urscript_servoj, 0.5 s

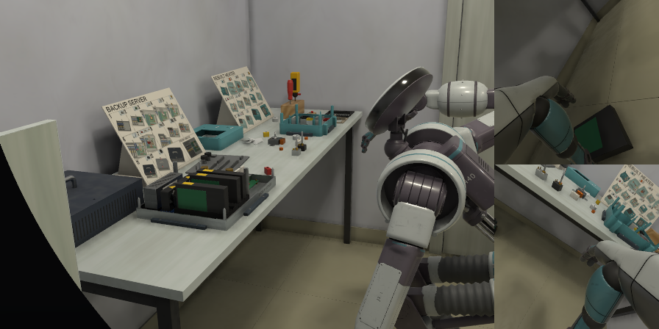R joints 118 147 -61 143 113 -50 0, 372 -516 736, 0 -1 -100, 100 0 0, 119, tips 21 -28 143, 30 144 145, 6 145 145. L joints 58 26 -17 76 -116 39 113, 834 253 103, 32 -2 -95, -60 77 -21, 119, tips 21 13 152, 30 -129 154, 6 -129 155. Torso joints 18. Base. Camera 69 1598 1325, 39 -87 -29, -92 -40 -4
servoj([2.0559, 2.5640, -1.0709, 2.4968, 1.9778, -0.8724, -0.0045]) # right
rq_move(0) # right
set_thumb([0.021, -0.028, 0.143]) # right
set_index([0.030, 0.144, 0.145]) # right
set_middle([0.006, 0.145, 0.145]) # right
servoj([1.0126, 0.4455, -0.2943, 1.3294, -2.0219, 0.6854, 1.9808]) # left
rq_move(0) # left
set_thumb([0.021, 0.013, 0.152]) # left
set_index([0.030, -0.129, 0.154]) # left
set_middle([0.006, -0.129, 0.155]) # left
set_torso([0.018])
set_base([0.000, 0.000, 0.0000])

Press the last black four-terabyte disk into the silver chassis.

servoj([2.0570, 2.5640, -1.0721, 2.4966, 1.9786, -0.8721, -0.0054]) # right
set_thumb([0.022, -0.028, 0.143]) # right
set_middle([0.006, 0.144, 0.146]) # right
servoj([1.1056, 0.3175, -0.1767, 1.2295, -2.2536, 0.9566, 1.9420]) # left
set_index([0.030, -0.129, 0.153]) # left
set_middle([0.006, -0.130, 0.154]) # left
